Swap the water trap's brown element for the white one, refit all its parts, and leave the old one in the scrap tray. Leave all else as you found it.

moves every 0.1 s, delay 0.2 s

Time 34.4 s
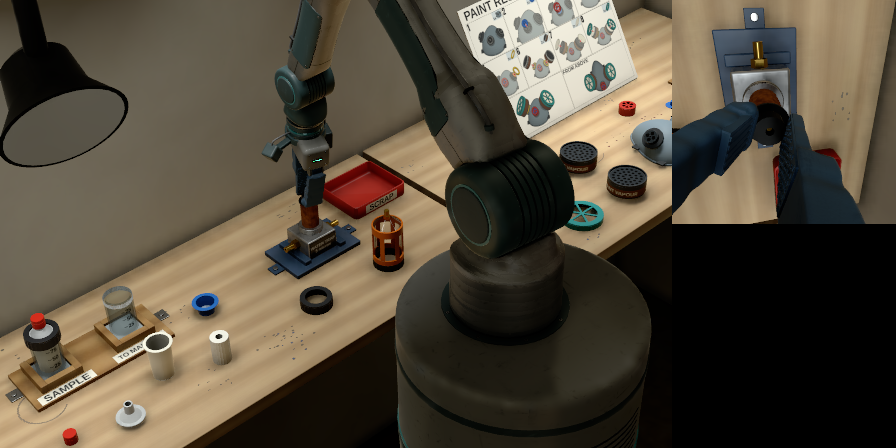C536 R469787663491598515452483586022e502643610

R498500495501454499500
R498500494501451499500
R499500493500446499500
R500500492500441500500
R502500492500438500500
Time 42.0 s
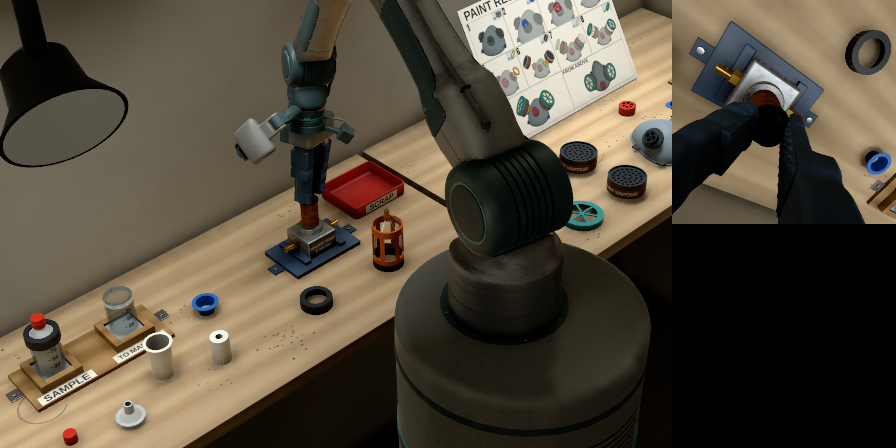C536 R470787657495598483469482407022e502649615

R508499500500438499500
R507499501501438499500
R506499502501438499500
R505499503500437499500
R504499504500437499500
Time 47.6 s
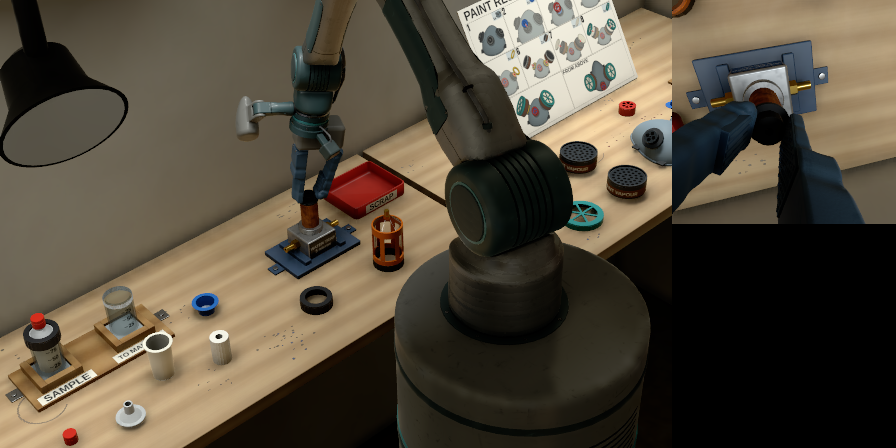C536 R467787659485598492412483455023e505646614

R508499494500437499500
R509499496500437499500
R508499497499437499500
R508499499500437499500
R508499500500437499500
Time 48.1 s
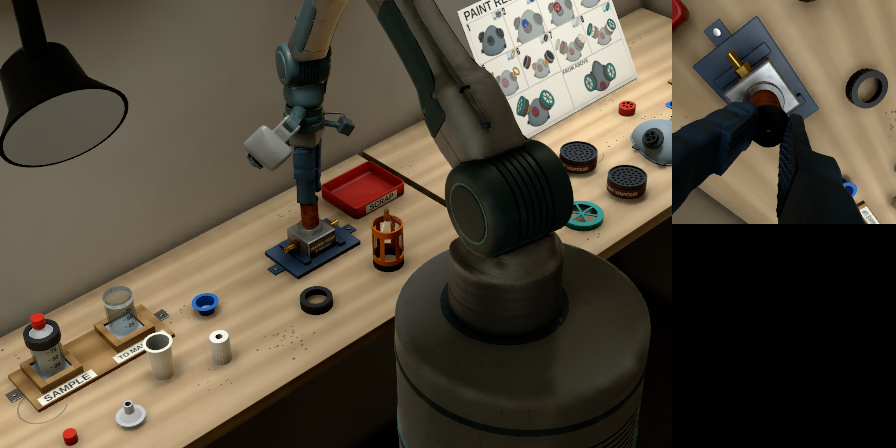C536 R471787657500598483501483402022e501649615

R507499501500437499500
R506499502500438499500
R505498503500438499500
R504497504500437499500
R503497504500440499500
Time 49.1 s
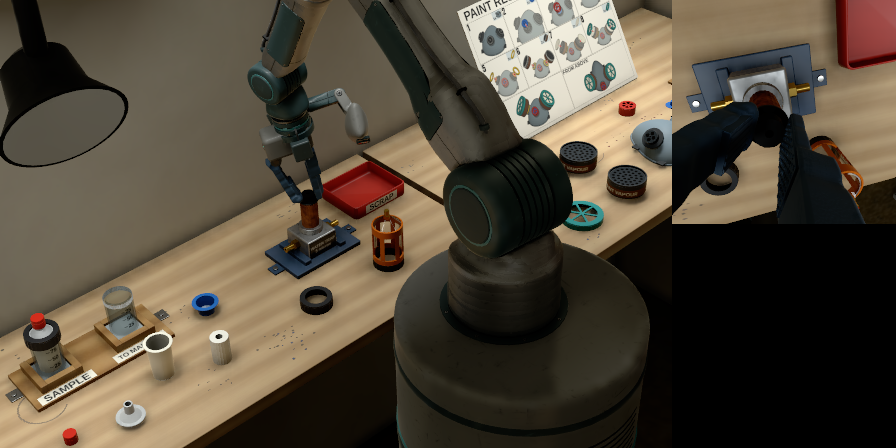C536 R474787661517598506594482528022e496647609

hold
R501498499500500500500
hold
hold
hold
R500499499500500500500
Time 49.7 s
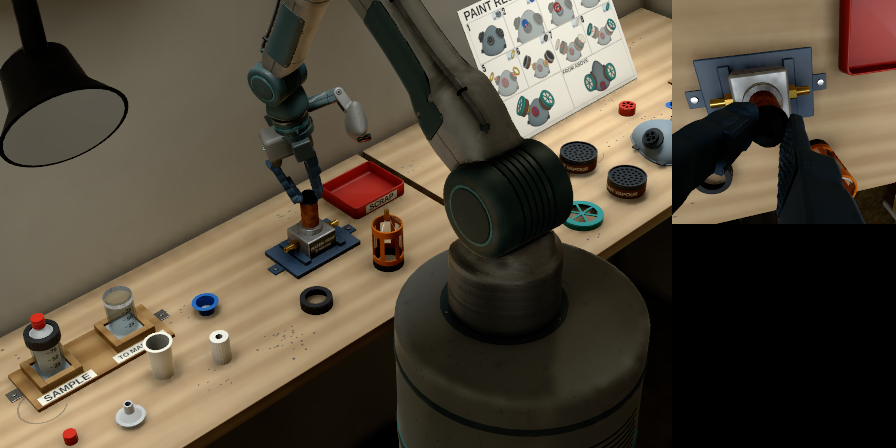C536 R474787661517598506594482530022e496647609

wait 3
R501499499500501500512
R502498498
R503497498
R503497498499501500500
R501497498500502501500
R501499498500509501500
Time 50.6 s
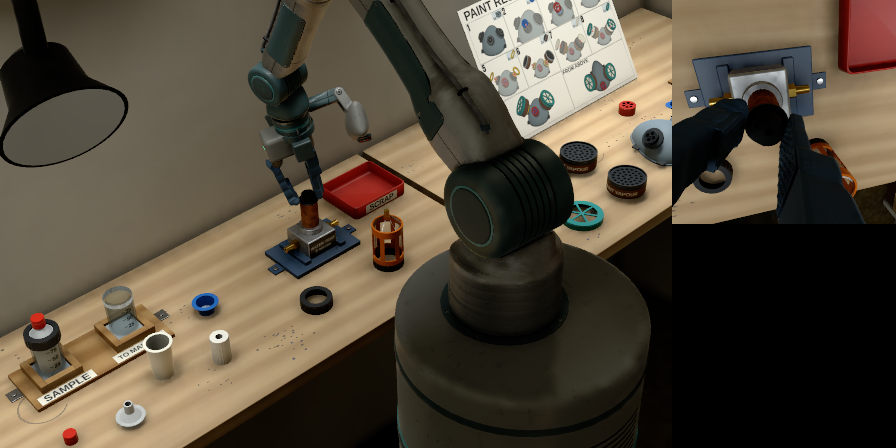C536 R474786661517598506594482529034e496646609

R503500496500520500500
R503501495500537500500
R501501492500551500500
R499500491500559501500
R497499491499561501500
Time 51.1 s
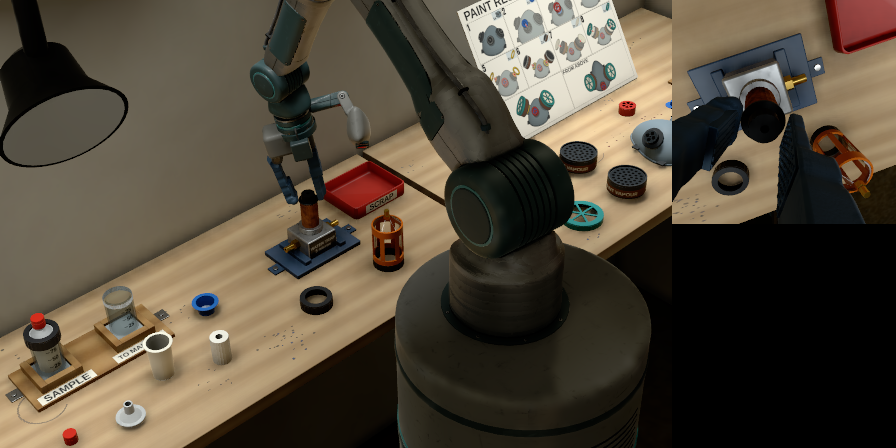C536 R475787660518598499598482492034e497648611

R495498493499561501500
R494499494500561501500
R493499495500561501500
R492499496500561501500
R492498498500561501500
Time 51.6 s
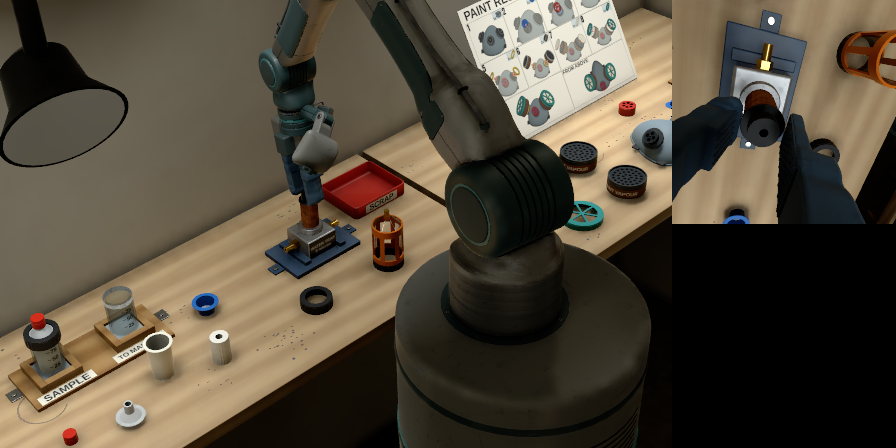C536 R473787656508598484540483410034e500649614

R492499500500561501500
R493498502500561501500
R493498504500561501500
R495498505500561501500
R496499506500561501500
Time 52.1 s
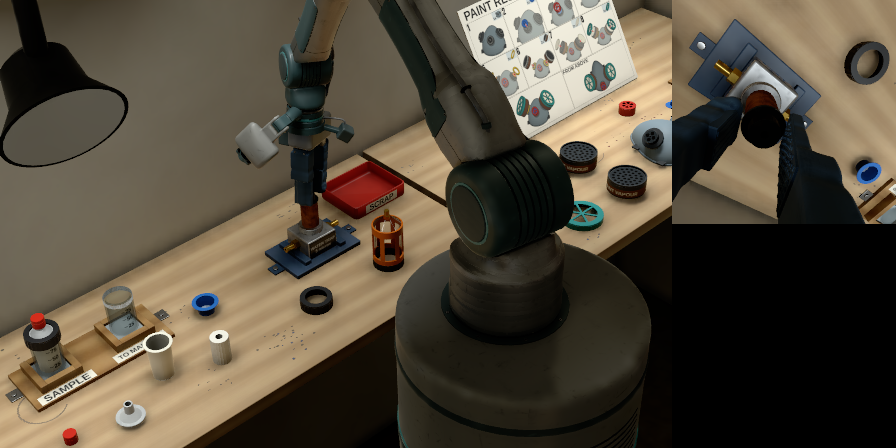C536 R468787657490599486439483423034e504647614

R498499507500561501500
R499498507501560501500
R501498507501557500500
R502498505500553500500
R503499505500549500500
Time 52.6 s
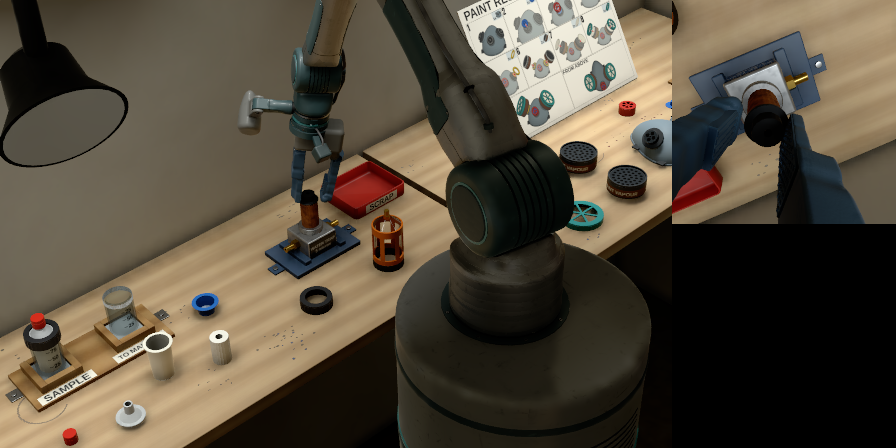C536 R467787661483598502403482517034e504644612

R504499504501546501500
R504499503501544500500
R505498501500544500500
R506498501500544500500
R506499500500544500500
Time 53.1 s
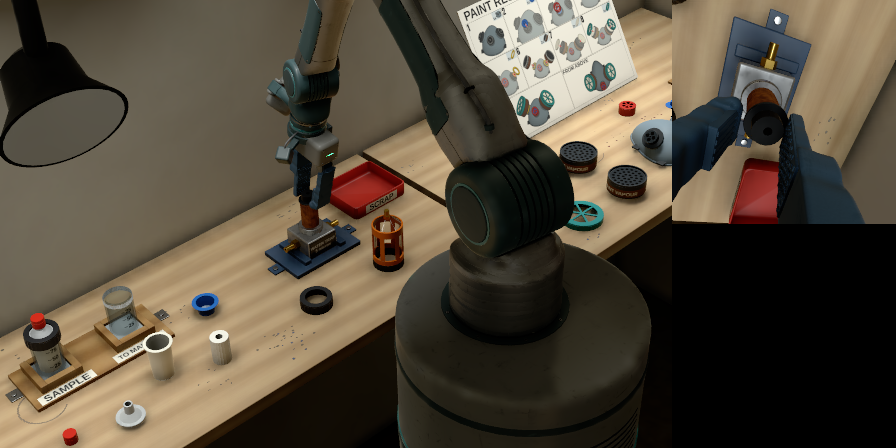C536 R469787663490598514447483583034e502643609

R505499499500539500500
R504499498500532500479
R503499497500522500500
R502499497500512500500
R501499498500505500500
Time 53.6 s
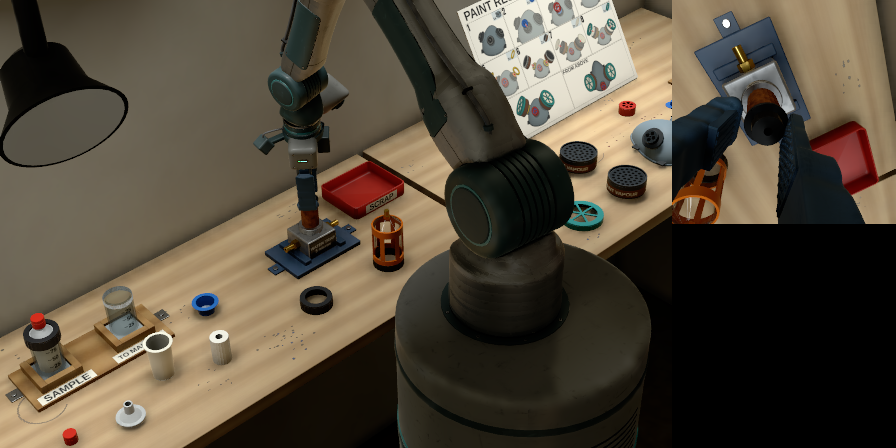C536 R471787664501598517510483598034e499643608

hold
R500499498500493500500
R498498498500482500500
R497498498500471500500
R496498498501463500500
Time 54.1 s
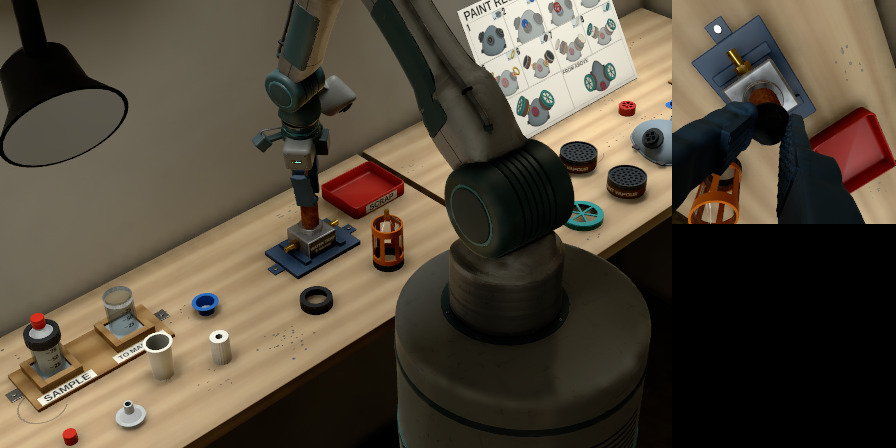C536 R471787663501598517510483598022e499643608

R496498497501459499500
R496498496501458499500
R497499496500458499500
R497499495500457500500
R498499494500455500500
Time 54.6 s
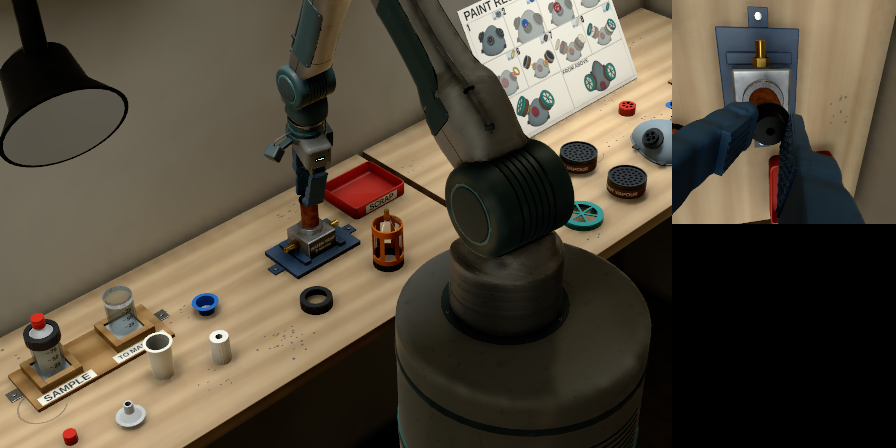C536 R469787663490598515447482583022e502642610

R498499493500453499500
R499499492500449499500
R500499491500444499500
R502499491500440499500
R503499490500439499500
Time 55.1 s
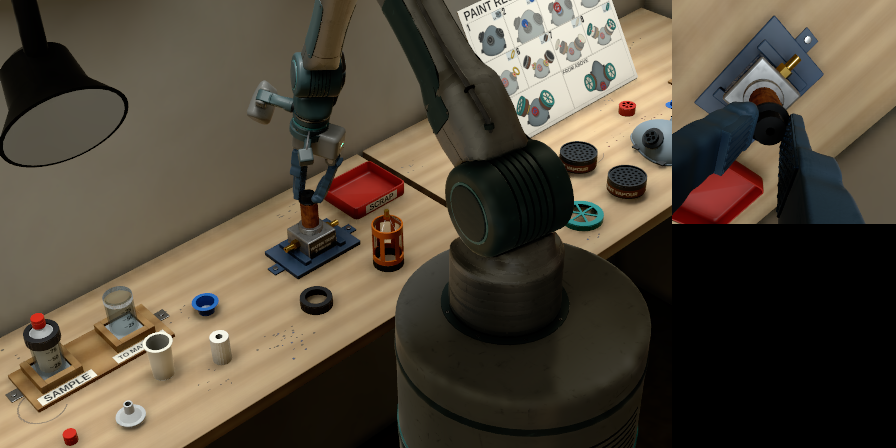C536 R467787661482598503403482516022e505644612

R505499491500439499500
R506499491499438499500
R508499493500438499500
R509499494500439499500
R509499496500439499500
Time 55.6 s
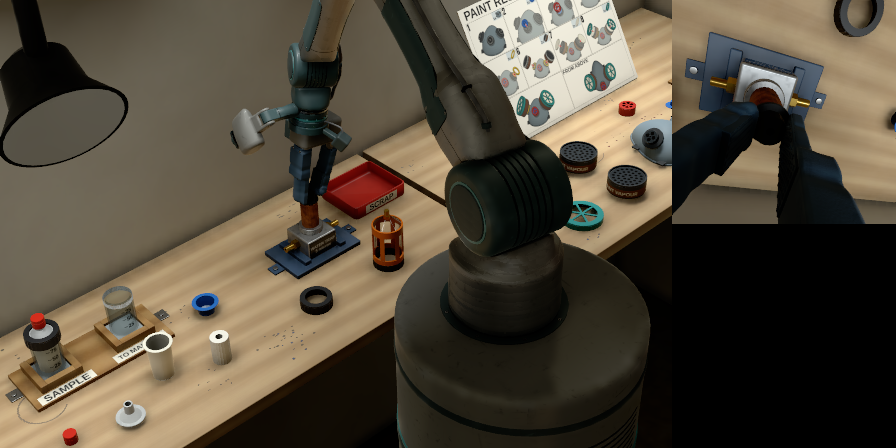C536 R468787658489598486440482422022e504648615

R510499497500439498500
R510499499500438498500
R509499501500438499500
R508499502500439499500
R507498503500439499500
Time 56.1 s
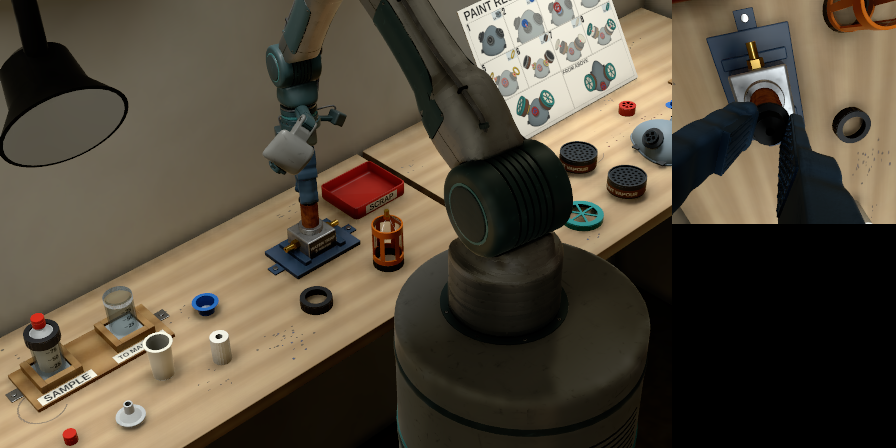C536 R472787657507598484541483410022e499650614

R506497505501439499500
R505496505501438499500
R503496505501444499500
R502495504500455499500
R502494503500470499500
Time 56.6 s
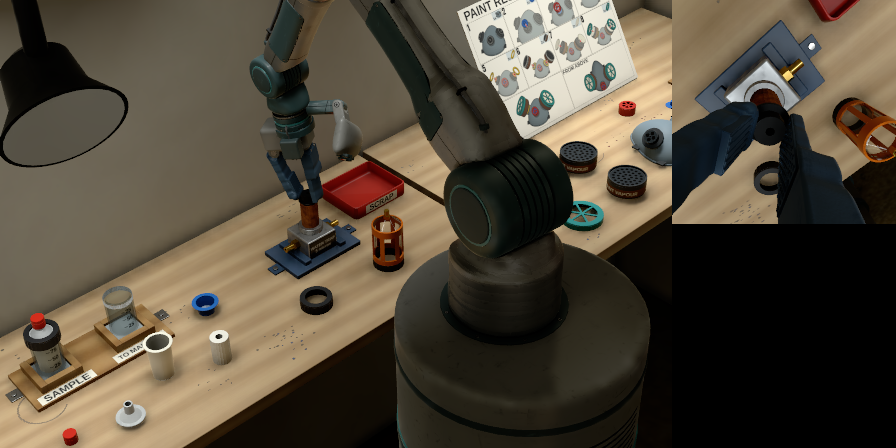C536 R474787660517599499598483493022e496647610

R502495501500485499500
hold
R502495499
hold
R501499499500500500500
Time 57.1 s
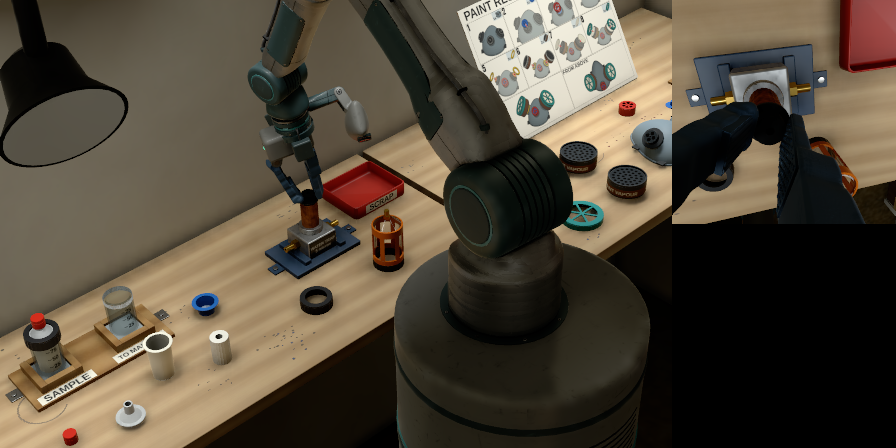C536 R474786661517598505594482529022e496646609

hold
hold
hold
R500499499
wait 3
R501499499500500500512
R501497499
R502496499500501501500
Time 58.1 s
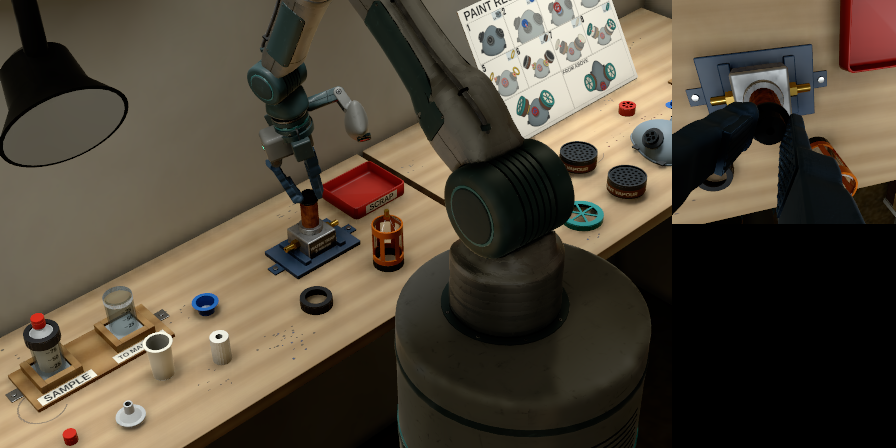C536 R474786661517598505594482529022e496647609

R502496499
R502497499501503500500
R502499497501519500500
R503501495500537500500
R502502493500552501500
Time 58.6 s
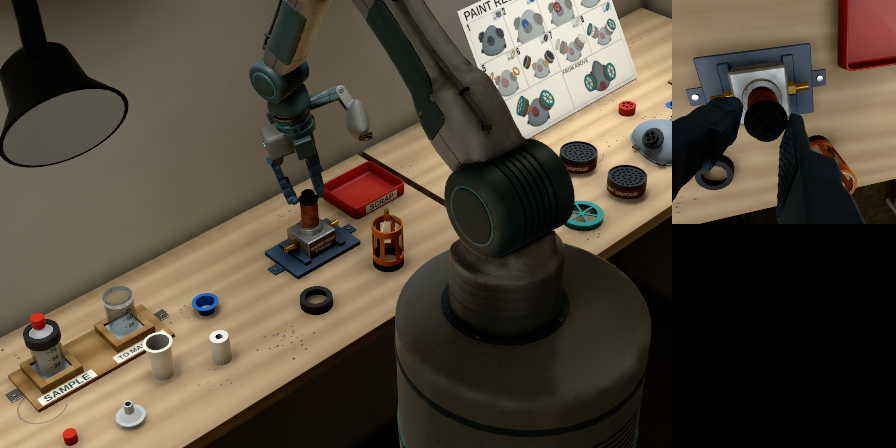C536 R474785661517598505595482525034e496646609

R499502492500556501500
R497501493499547501500
R497499496499533500479
R498499498500519500500
R499499498500510500500
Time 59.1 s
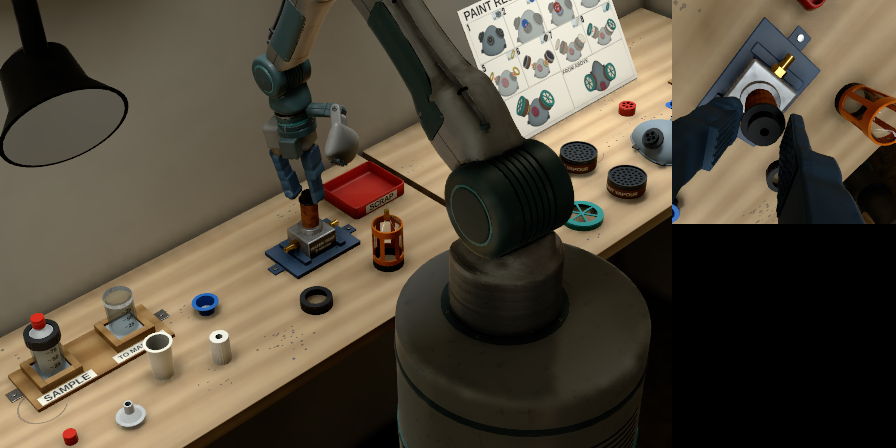C536 R474787658515598491583482447034e498649613

hold
R501498499500498500500
R502497500500481500500
R503497502500463500500
R503496503500448500500
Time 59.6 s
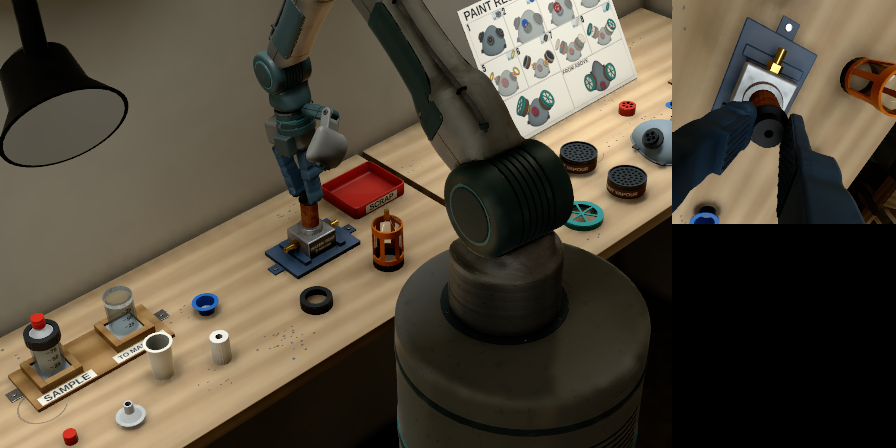C536 R473787658514598489577482438023e497650613

R502495504500442500500
R501494504500449499500
R501495503501462499500
R500498501501479500500
hold
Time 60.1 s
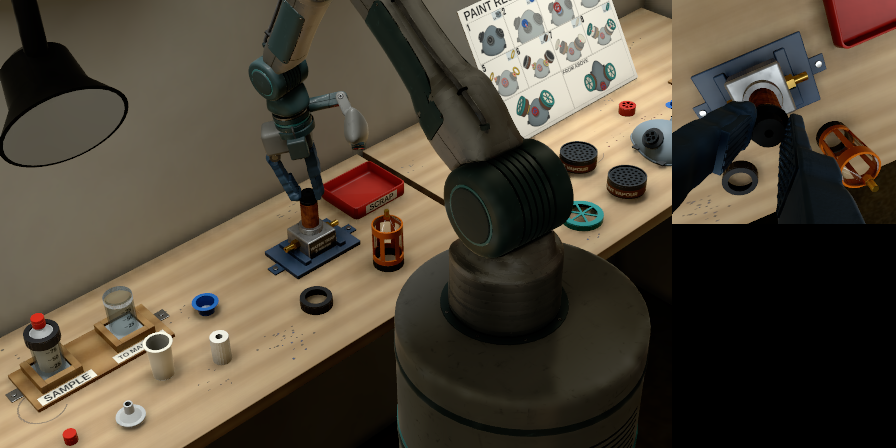C536 R474786661517598503597482516023e496646610

hold
hold
R501497499
R501494499
R501488499
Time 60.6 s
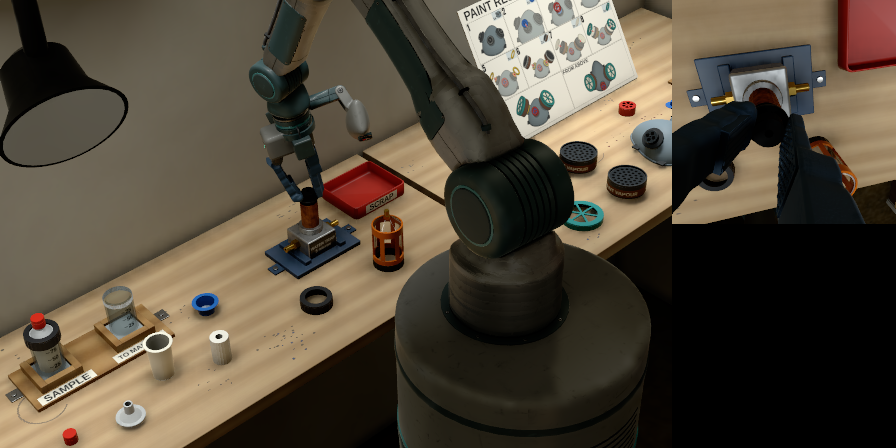C536 R474785661517598505594483528023e497646609

R500482498
R498480494500503500500
R495481489500509500500
R487490475500521500500
R480500461499533500500
